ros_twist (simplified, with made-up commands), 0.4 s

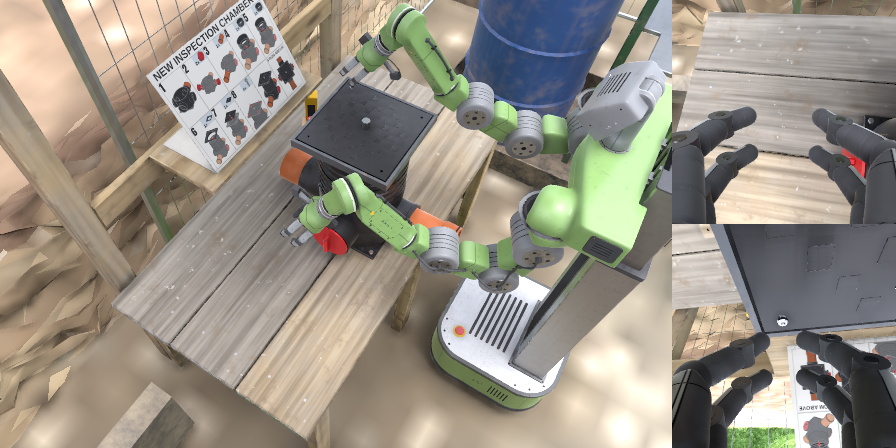R 707 6 477, 56 0 -83, 6 100 4, 21, tips 18 -19 147, 18 18 147, -18 18 147, -18 -19 146. L 617 427 314, 55 14 -82, 10 -99 -10, 45, tips 19 30 147, 18 -31 146, -18 -31 147, -18 31 147. Base. Camera 121 1011 1474, 30 -47 -83, -84 -54 0

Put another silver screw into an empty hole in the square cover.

right_twist: {linear: {x: -0.002, y: -0.010, z: 0.011}, angular: {x: 0.00, y: 0.00, z: 0.01}}
right_gripper: {position: 0.021}
right_thumb: {thumb_x: 0.000, thumb_y: 0.000, thumb_z: 0.000}
right_index: {index_x: 0.000, index_y: 0.000, index_z: 0.000}
right_middle: {middle_x: 0.000, middle_y: 0.000, middle_z: 0.000}
right_ring: {ring_x: 0.000, ring_y: 0.000, ring_z: 0.000}
left_twist: {linear: {x: 0.000, y: 0.000, z: 0.000}, angular: {x: 0.00, y: 0.00, z: 0.00}}
left_gripper: {position: 0.046}
left_thumb: {thumb_x: 0.000, thumb_y: 0.000, thumb_z: 0.000}
left_index: {index_x: 0.000, index_y: 0.000, index_z: 0.000}
left_middle: {middle_x: 0.000, middle_y: 0.000, middle_z: 0.000}
left_ring: {ring_x: 0.000, ring_y: 0.000, ring_z: 0.000}
cmd_vel: {linear: {x: 0.000, y: 0.000}, angular: {z: 0.000}}
